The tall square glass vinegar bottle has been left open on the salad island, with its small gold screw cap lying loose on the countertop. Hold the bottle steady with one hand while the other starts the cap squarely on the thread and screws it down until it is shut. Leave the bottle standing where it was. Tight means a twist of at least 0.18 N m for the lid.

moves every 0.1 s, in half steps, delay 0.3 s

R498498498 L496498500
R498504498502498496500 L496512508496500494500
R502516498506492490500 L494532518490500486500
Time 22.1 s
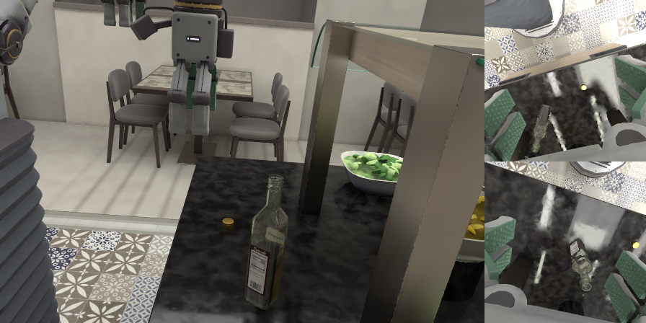C523 R485544384500600500501500600112e420502308 L438520468500600500501500600112e369471542

R504526498508488484500 L492548528484500482500e467554554
R504532496510488482500 L492558532484500482500e455554551
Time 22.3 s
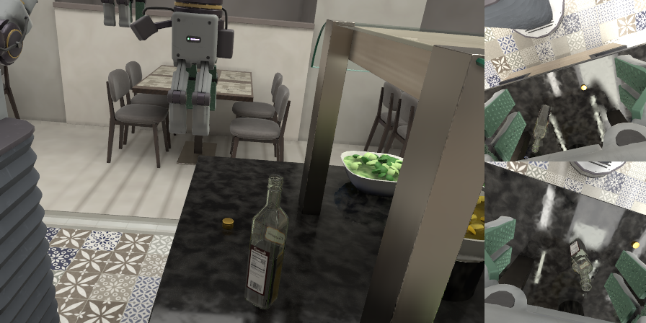C523 R486544384500600500501500600112e421502308 L438521469500600500501500600112e369471542

R504534496510488480500 L494560532486500482491e459562551
R506530496510488482500 L498556526488500484500e475574550
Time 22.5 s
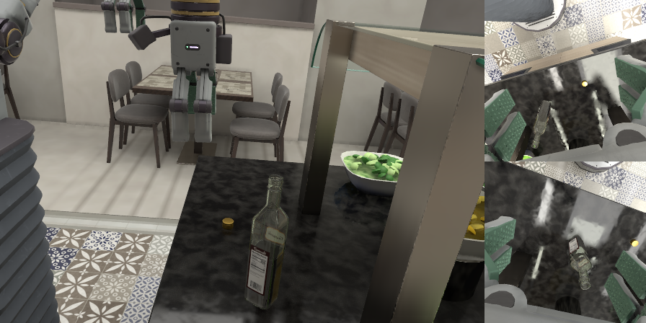C523 R486547384505600503497497600112e420503306 L437526471506600495501505600112e367476547

R508528496510488484500 L500554524490500486500e487582548
R508528496508490484500 L502552524492498488492e489586544
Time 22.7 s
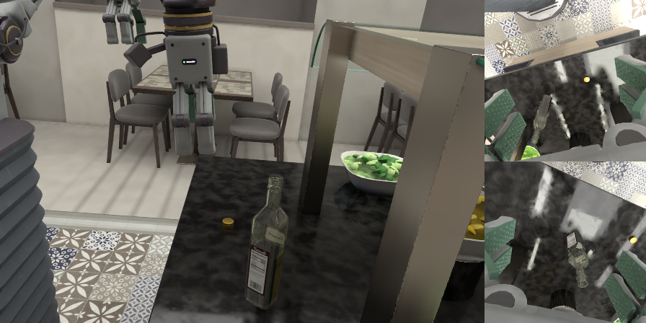C523 R487551384512599507492494600112e418505302 L437533475513599489502511599112e361482553

R504520496506492486500 L502542518494498490500e492568528
R500514496506494490500 L498528510496500494500e496546516
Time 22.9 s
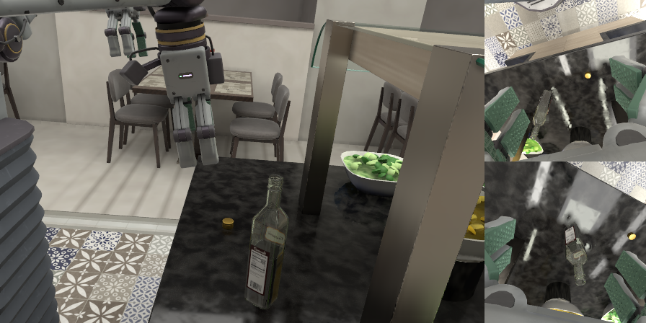C523 R488554383518598511487491599112e416508299 L437539478519597484503516599103e358491559

R498508496504496494500 L498516508498500496500
R500506496502496494500 L498516506
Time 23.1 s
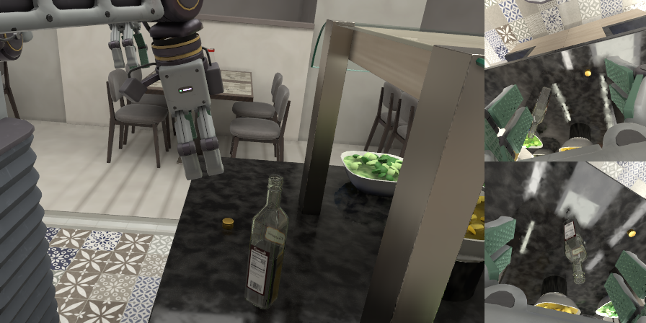C523 R489558383523596514483490598112e414510296 L437545480523595480503520598096e356502564

R500506498504496494500 L498518506500500498500
R500506498504496496500 L500516508498500498500
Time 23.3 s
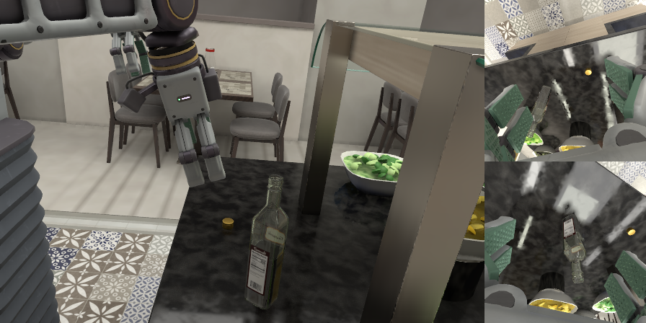C523 R489559383526595517480488597112e413512294 L438548481525594478504521598097e356508566

R500508498502498496500 L500516508498498496500
R500508500502498494500 L500518504498500496500e504538506
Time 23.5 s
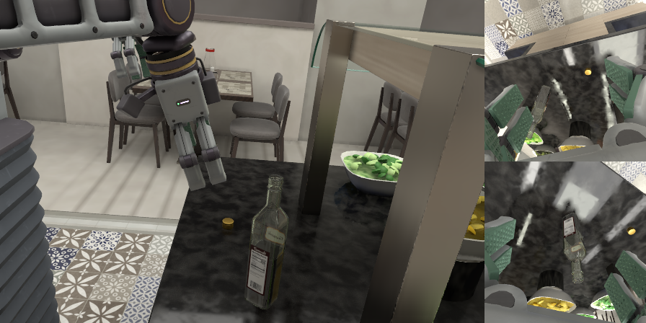C523 R489560383528594518479488597112e412513293 L438550482525594478504522598097e356513568

R500508500504496494500 L498518502e472462496
R500508496504494492500 L498520512498494498494e444422489
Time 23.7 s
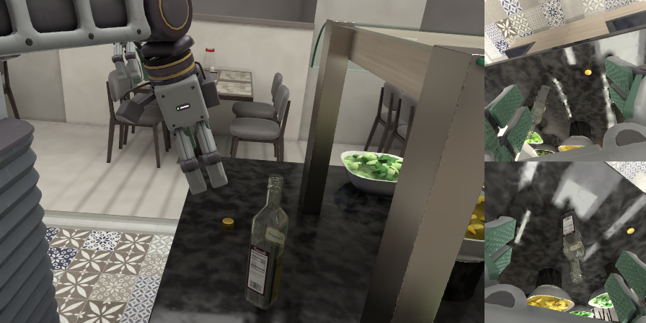C523 R490561382529594519477487596112e412514292 L438552483527594477504523597097e357519569

R502518494506492488500 L502538516488474502500e442436487
R504528496510490484500 L512554518480456506500
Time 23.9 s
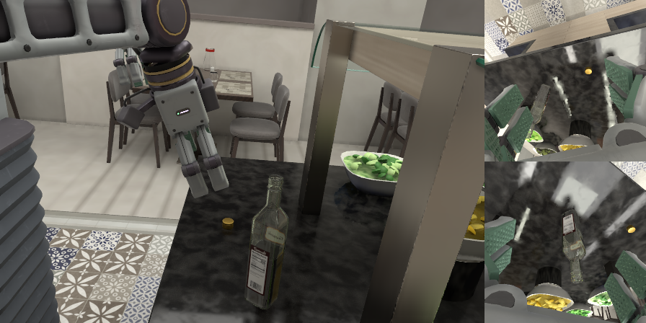C523 R490563383531593521476487596112e411514291 L439554483528593476505524597097e359525570

R508534498512488480500 L518566520476444510493
R510536500512486478500 L526572518474434514500
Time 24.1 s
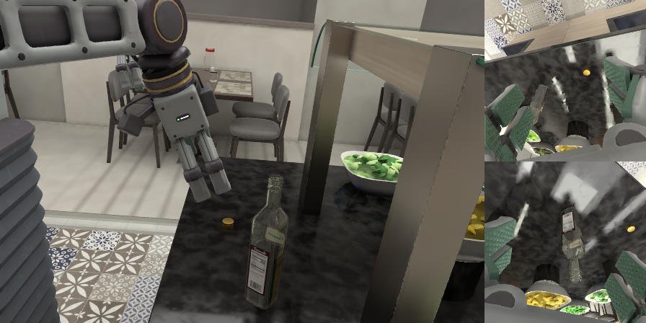C523 R491564383534591523473486595112e410515290 L439558484529593475500526597091e352516568

R510538500510484480500 L530572514472428518493
R510536498510486480500 L530568510472428520500
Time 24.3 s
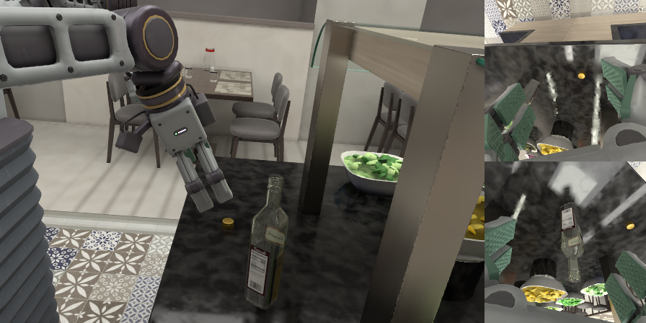C523 R491568382539588528468484593112e408518287 L441565486531591473481534592089e347511567

R508532500512488480500 L532562506476432520500
R504528500510488480500 L530556502480438520494
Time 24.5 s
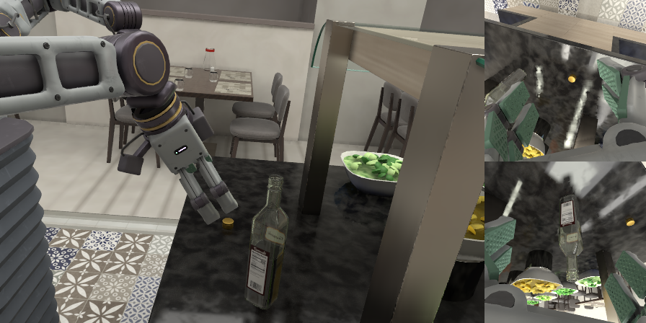C523 R493572382544583534461484591112e405522285 L445573488532591472455540580081e347509566

R504522500508490484500 L528546500484448518500
R504518500508492488500 L524536500486456514500
